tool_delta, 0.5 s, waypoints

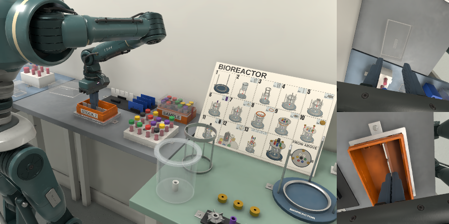R -277 525 1089, -1 100 0, -50 -1 -87, 1. L -480 376 1356, 0 100 0, -35 0 -94, 40. Base. Camera 578, 2 44 90, 100 -5 0

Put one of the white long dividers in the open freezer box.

R500500500500500499512 L500500500 B500500500
